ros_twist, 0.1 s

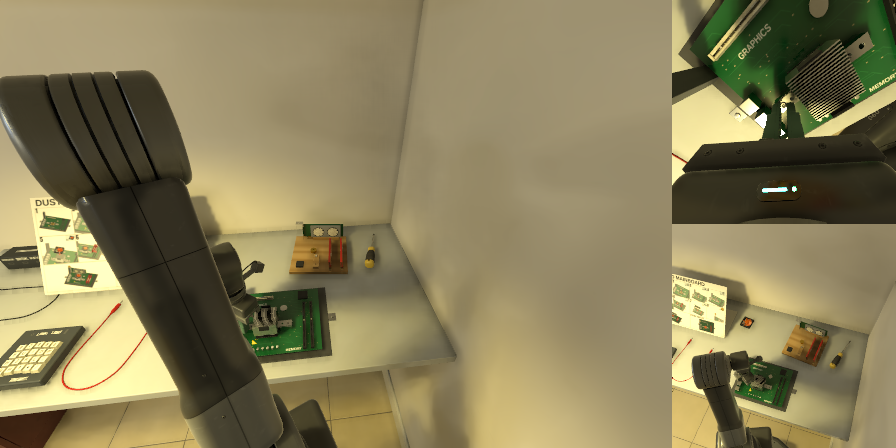R 384 -23 42, 0 0 -100, -83 -56 0, 7. Base. Camera -92 -41 651, 72 -39 -57, -48 -88 0

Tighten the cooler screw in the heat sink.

twist: {linear: {x: 0.011, y: -0.008, z: 0.001}, angular: {x: 0.01, y: 0.00, z: -2.10}}
gripper: {position: 0.000}
cmd_vel: {linear: {x: 0.000, y: 0.000}, angular: {z: 0.00}}
